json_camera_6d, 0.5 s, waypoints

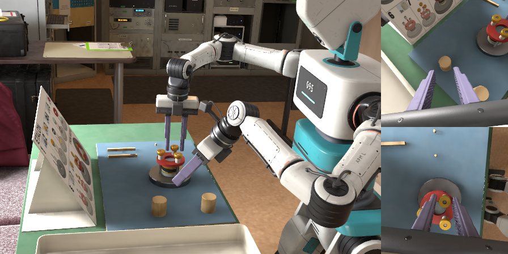R -51 62 1560, -7 92 38, 100 4 7, 35. L -21 131 1294, -57 62 54, 45 -32 84, 41. Base. Camera 766, 7 -92 -38
{"right": {"position": [-0.051, 0.062, 1.560], "rotation": [-0.052, -0.379, 0.924, 0.996, 0.042, 0.073], "gripper": 0.035}, "left": {"position": [-0.021, 0.131, 1.294], "rotation": [-0.691, -0.716, 0.097, 0.446, -0.317, 0.837], "gripper": 0.041}, "base": [0.000, 0.000, 0.000]}

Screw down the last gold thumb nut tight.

{"right": {"position": [-0.051, 0.062, 1.560], "rotation": [-0.902, -0.215, 0.373, 0.426, -0.317, 0.847], "gripper": 0.035}, "left": {"position": [-0.021, 0.132, 1.294], "rotation": [-0.691, -0.716, 0.097, 0.446, -0.318, 0.837], "gripper": 0.041}, "base": [0.000, 0.000, 0.000]}
